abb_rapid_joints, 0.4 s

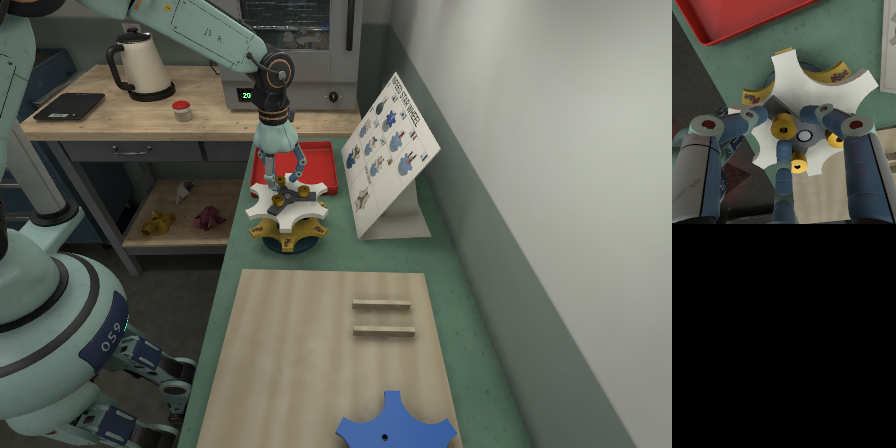R joints -36 27 96 -4 54 81, 419 300 148, 0 -1 -100, 73 -68 0, 40, tips 0 -28 146, 24 14 146, -24 14 146. Torso joints 315. Base. Camera 539 -347 631, 2 72 -70, 100 0 3
MoveAbsJ [-35.9,27.0,95.8,-3.8,53.8,81.3], vmax, fine, tool0;
g_MoveTo 39.6;
Set_thumb [0.0,-27.7,146.4];
Set_index [24.3,13.7,146.4];
Set_middle [-24.0,13.9,146.3];
Set_torso [314.6];
Set_base [0.0,0.0,0.0];

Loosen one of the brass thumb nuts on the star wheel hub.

MoveAbsJ [-35.8,27.0,95.7,-3.6,53.7,136.4], vmax, fine, tool0;
g_MoveTo 39.3;
Set_thumb [0.0,-27.0,146.7];
Set_index [25.0,13.2,146.2];
Set_middle [-23.8,13.3,146.4];
